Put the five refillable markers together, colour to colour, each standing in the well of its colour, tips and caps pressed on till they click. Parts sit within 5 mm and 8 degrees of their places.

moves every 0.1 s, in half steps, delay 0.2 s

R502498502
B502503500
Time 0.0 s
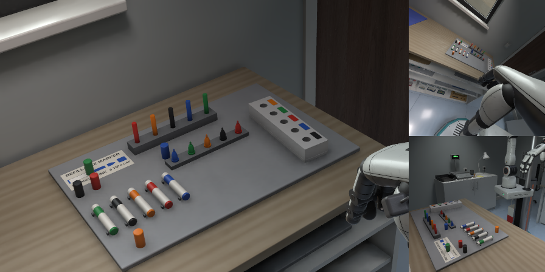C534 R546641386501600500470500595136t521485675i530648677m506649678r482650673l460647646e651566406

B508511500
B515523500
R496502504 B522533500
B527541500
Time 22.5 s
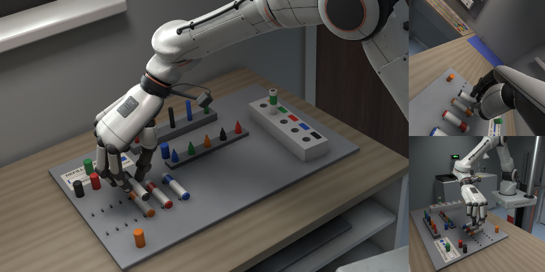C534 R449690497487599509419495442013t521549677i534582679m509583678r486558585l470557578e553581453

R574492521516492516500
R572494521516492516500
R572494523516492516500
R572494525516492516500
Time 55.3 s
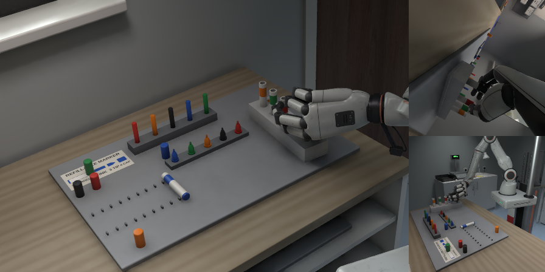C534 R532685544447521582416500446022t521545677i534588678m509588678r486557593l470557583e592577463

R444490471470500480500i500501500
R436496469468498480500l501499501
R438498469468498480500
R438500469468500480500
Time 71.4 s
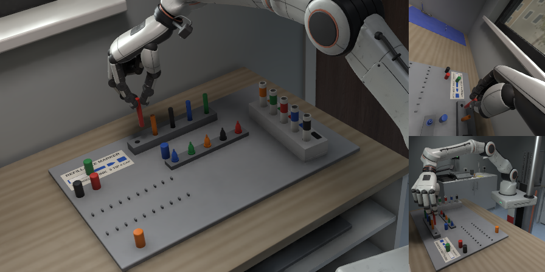C534 R453671551496600499400496500002t521553677i533576678m509578678r486558589l470556581e549599475

R608478506498506490500
R608482504498506490500
R610482506500506490500
R612482506500506490500
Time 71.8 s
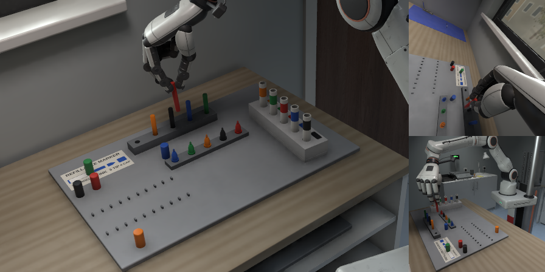C534 R475667552501600499400501504002t521553677i533576678m509578678r486558589l470556581e560588470

R608482506498506490500
R610482506498506490500
R610482506498504490500
R610484506498506488500
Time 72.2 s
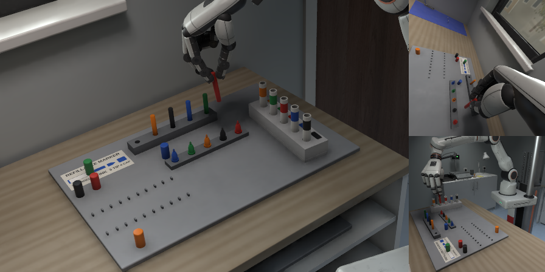C534 R499663553507600498401507509002t521553677i533576678m509578678r486558589l470556581e570581464

R606488506498506488500
R592494505500504492500
R572504503500502494500
R540506501
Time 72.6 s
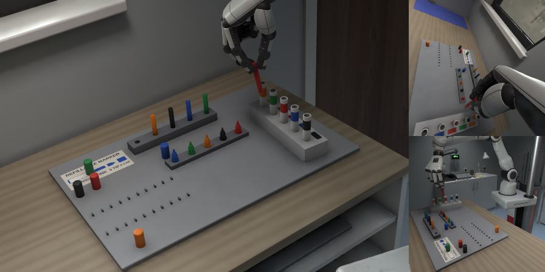C534 R518660554512599498401512513002t521553677i533576678m509578678r486558589l470556581e577577460

hold
hold
hold
R512504492498500498500
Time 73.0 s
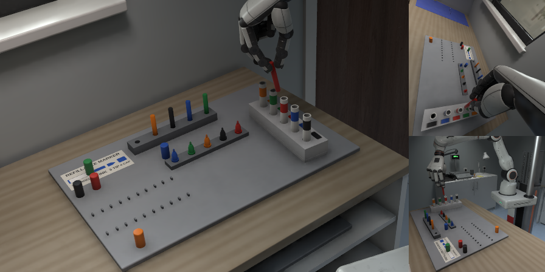C534 R523661555513599497402514513002t521553677i533576678m509578678r486558589l470556581e578576460

R520510488496500498500
R518514492
R510512496
R506510498
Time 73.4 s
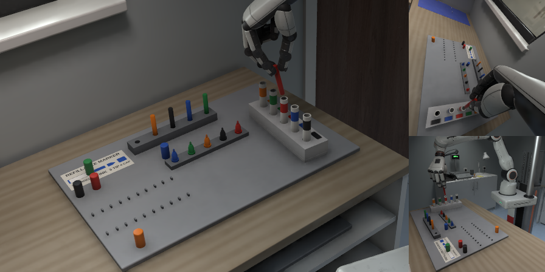C534 R525663553514599495402515512002t521553677i533576678m509578678r486558589l470556581e579576460

R504508498
R500504498
R498502498500500502500
R502502498500500504500
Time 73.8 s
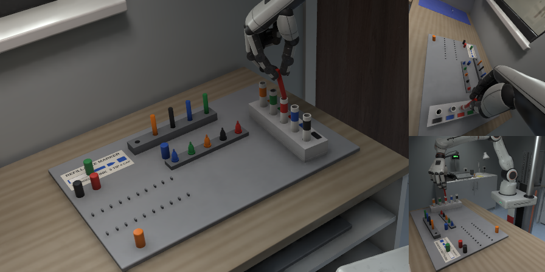C534 R526666553514599495402515513002t521553677i533576678m509578678r486558589l470556581e579576460

R510502498502500508500
R518502498502500518500
R524506496502500524500
R524514498502500524500
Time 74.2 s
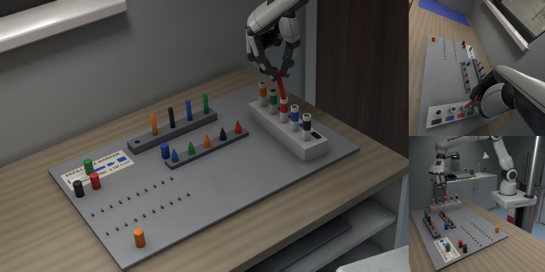C534 R527666553507600496401508513002t521553677i533576678m509578678r486558589l470556581e581575459

R518520498502500520500
R512532498500500512500
R506544496
R502546498
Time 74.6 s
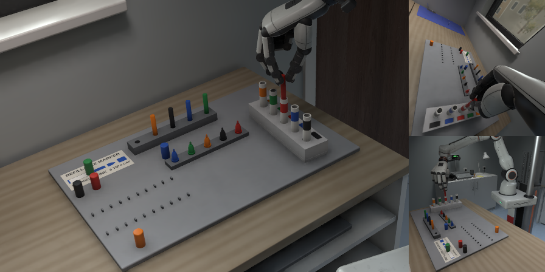C534 R530671553493600498401493513002t521553677i533576678m509578678r486558589l470556581e584575459

R500538498
R500522498
hold
R502496498
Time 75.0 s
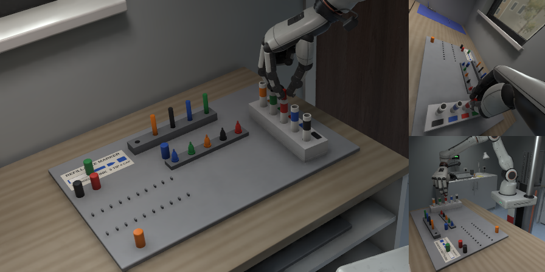C534 R530680553493600497401493513002t521553677i533576678m509578678r486558589l470556581e584576462

hold
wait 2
Rt500501500i500499500m500499500
R502500498t500499500i500499500m500499500
Ri500501500m500501500
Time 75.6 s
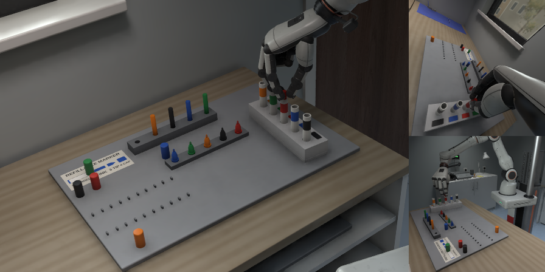C534 R530679553493600498401493513002t521553677i533576678m509578678r486558589l470556581e584576462

R500498498t500499500i500502500m500502500
R500494498t500498500i500503500m500503500
R500490498t500497500i500503500m500503500
R500470498t500492500i500510500m500508500r500500502l500500502
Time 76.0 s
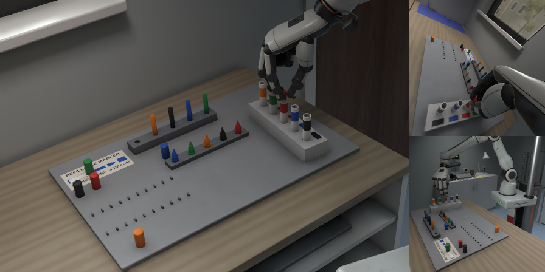C534 R530679552493600498401493513005t521552677i534577679m509579678r486558589l470556581e584576461

R494454500t500495500r500500503
R468460508500502500500l500500502
R438484517500504498500r500500503l500499502
R414504523500506498500
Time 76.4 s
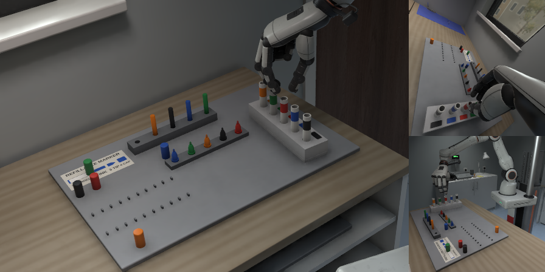C534 R528673553493600498401493513020t521545677i534587678m509587678r486558591l470556582e583576460

R402510525502510500500
R400514526504510502500
R400514526504510502500
R400514528504510502500
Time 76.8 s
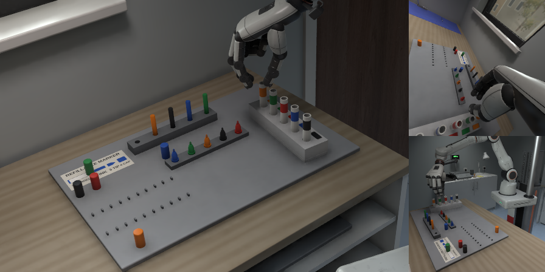C534 R507674559494600498402495519021t521545677i534588679m509588678r486558594l469555584e575580466

R398516528504510502500
R400518528504510502500
R404522525504510502500
R424530521
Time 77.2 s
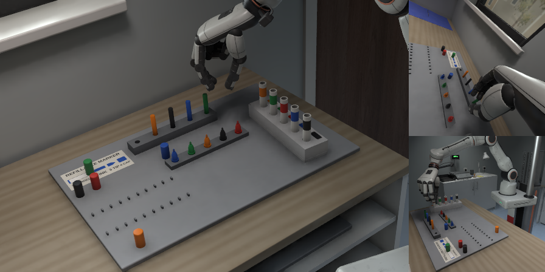C534 R487678565495600499403495525021t521545677i534588679m509588678r486558594l469555584e565588473

R448532515504504504500
R474520506
R494506502
hold
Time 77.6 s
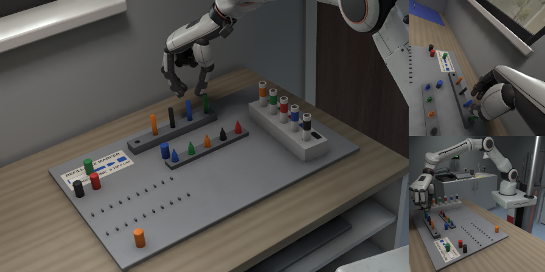C534 R472684569495600500404495529021t521545677i534588679m509588678r486558594l469555584e558595478

hold
hold
hold
hold
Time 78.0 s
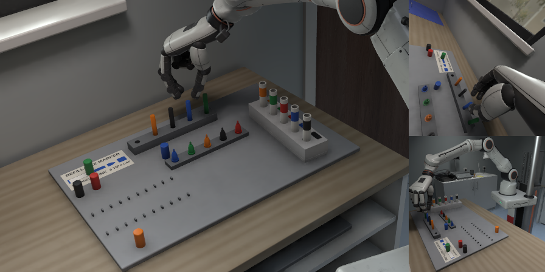C534 R472685570494600501405494529021t521545677i534588679m509588678r486558594l469555584e558595477

R504496500
hold
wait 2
R504508498502502500500
R504520498
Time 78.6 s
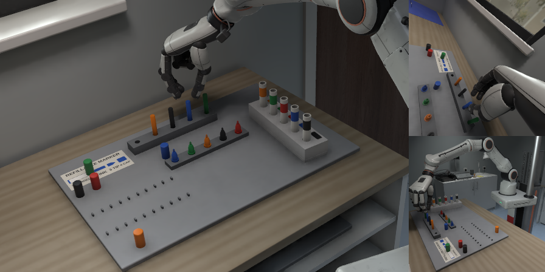C534 R472685570494600501405494529021t521545677i534588679m509588678r486558594l469555584e559595478

R504526498
R504524498t500504500i500496500m500497500
R502518498t500507500i500493500m500495500
R502510498i500493500m500495500
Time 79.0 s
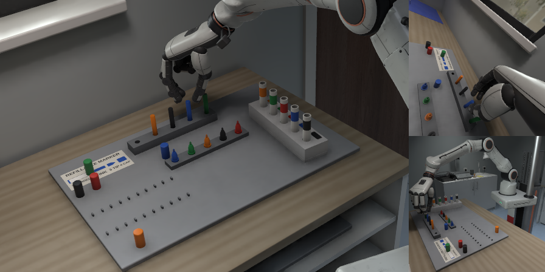C534 R473689570494600502405494530021t521545677i534588679m509588678r486558594l469555584e558596478

R502504498t500506500i500493500m500495500
Rt500506500i500493500m500495500
Rt500506500i500493500m500495500
Rt500501499i500495499m500498500
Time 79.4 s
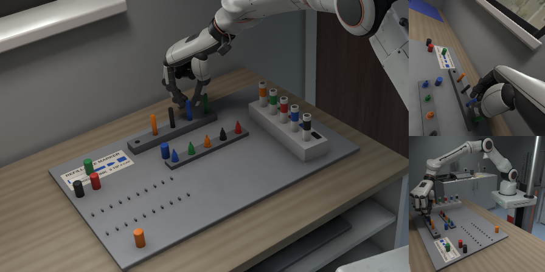C534 R473692570494600502405494530005t521553677i534579679m509581678r486558594l469555584e558596478

Rt500503498i499497498m500499498r500500499l501500499
R502500500i499499499r499500497l501501498
R502494500t501504499m500499499r499500496l501501497
R504462498
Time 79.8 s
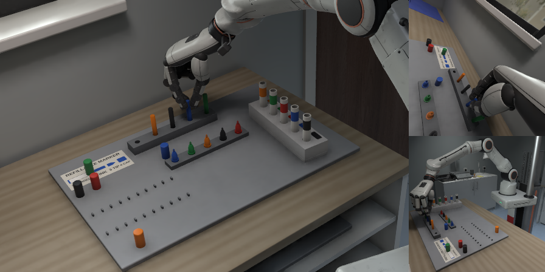C534 R473692570494600502405494530001t521554677i534574678m509579678r486558593l470555584e558596478

R508428496
R524406488500498496500
R546412479498494492500
R570426469498492490500
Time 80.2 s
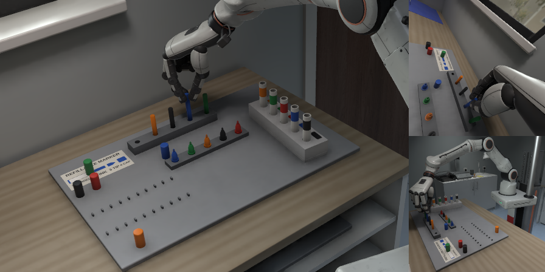C534 R473682569494600502405494530001t521555677i534575679m509580678r486557590l470556581e560592475

R587450461496492490500
R597464457496490488500
R603472454496490488500
R601476454496490488500
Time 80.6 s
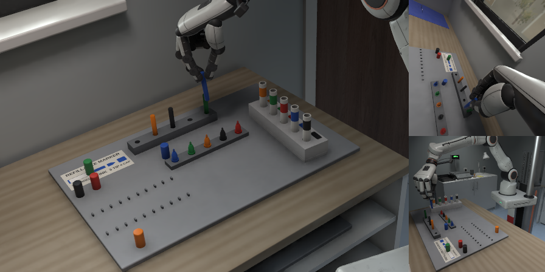C534 R492667561501600501403501524001t521555677i534575679m509580678r486557590l470556581e569582466

R603474452494490488500
R603476452494490486500
R599480454496492486500
R587490461496494490500
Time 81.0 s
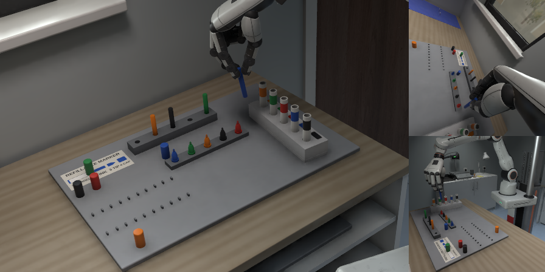C534 R513662551509600499402509517001t521555677i534575679m509580678r486557590l470556581e577575456

R568498469496496492500
R540502481496496494500
hold
hold
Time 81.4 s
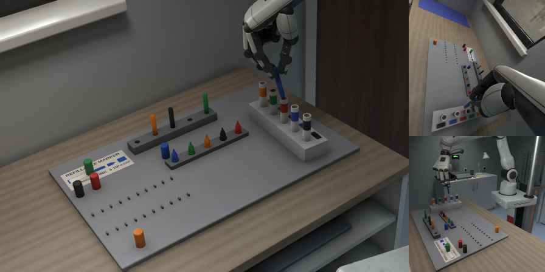C534 R527661545513599499402513514001t521555677i534575679m509580678r486557590l470556581e582571449

hold
R502500498
hold
hold
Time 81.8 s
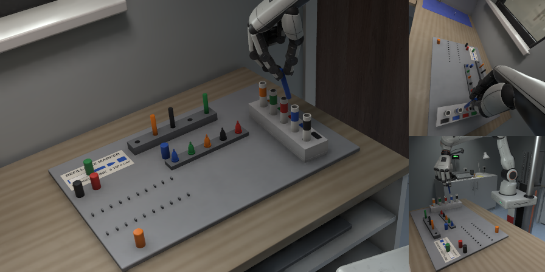C534 R528661545514599498402514513001t521555677i534575679m509580678r486557590l470556581e582572450

R502500496
hold
hold
hold
R514504494500500504500
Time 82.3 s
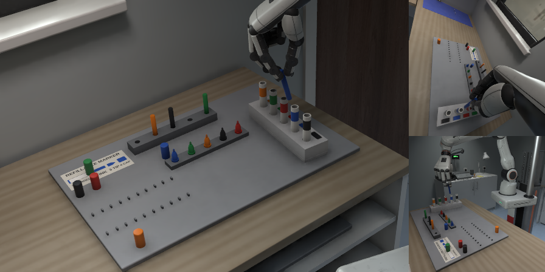C534 R528661544514599498402515513001t521555677i534575679m509580678r486557590l470556581e582572450

R524512490500500508500
R524514492
R512512496
R504510498
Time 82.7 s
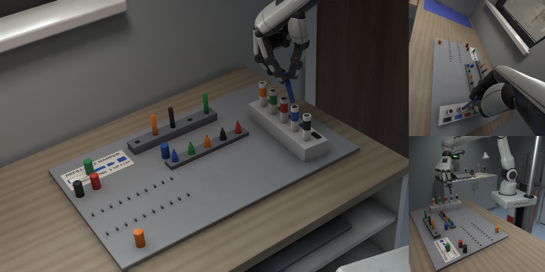C534 R531663543511599498401511513001t521555677i534575679m509580678r486557590l470556581e583571449

R502508498
R500506498
hold
R504502500502500504500
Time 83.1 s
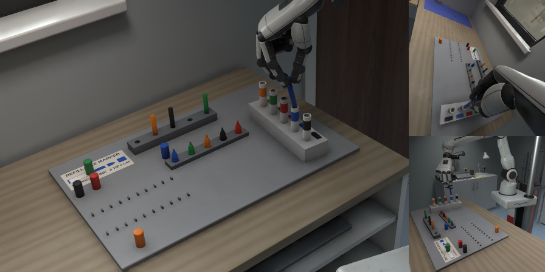C534 R531665543511599498401511513001t521555677i534575679m509580678r486557590l470556581e583571449

R510502498502500510500
R518506496502500518500
R522508496502500524500
R524512496502500524500
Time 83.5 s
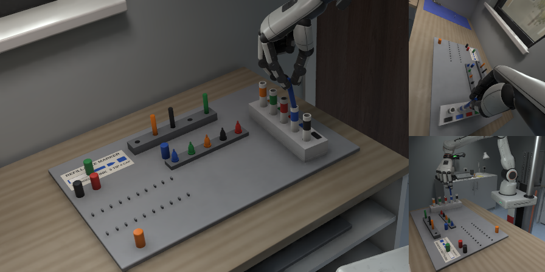C534 R533667543501600499401502513001t521555677i534575679m509580678r486557590l470556581e585571448

R520518498502500520500
R510534498
R504546498
R500544498
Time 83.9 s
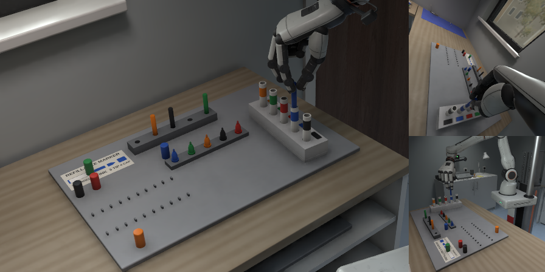C534 R535671543490599501401490513001t521555677i534575679m509580678r486557590l470556581e587571449

R502534498500500500500
R502520498
R502506498
hold
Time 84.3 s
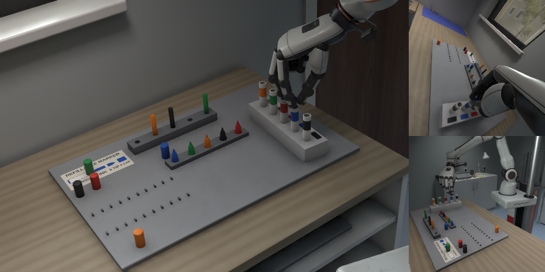C534 R535679543490599500401490513001t521555677i534575679m509580678r486557590l470556581e587572452

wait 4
R500496500
hold
hold
Rt499502499m500499500r500501499l500500499
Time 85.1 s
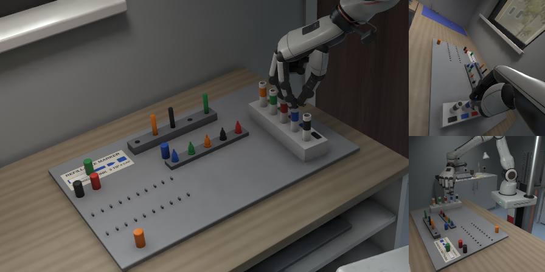C534 R535679543490599501401490513001t521555677i534575679m509580678r486557590l470556581e587572452

hold
Rt500501500i500499500r500500499
R502500498t501500500i500501500m500500499r500499501l500500501
Rt501499500m500501500
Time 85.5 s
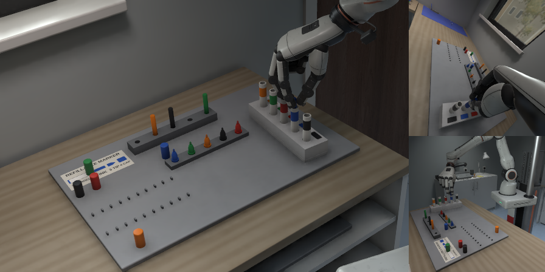C534 R535679543490599501401490513001t521555676i534575679m509580678r486558589l469556580e587572452

R500498498t500499500i500502500m500502500
R500496498t500498500i500503500m500503500l501500500
Rt500497500i500503500m500503500
R500482498t500492500i500511500m500508500r500500501l501500501
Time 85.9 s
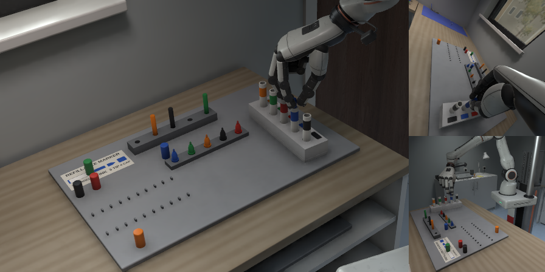C534 R535679543490599501401490513004t521554677i534577679m509582678r486557590l469556581e587572452

R498456500m500506500r500500502l500500502
R478450502m500502500r500500503l500500502
R448468507i500502499m500499500l500500502
R420490511
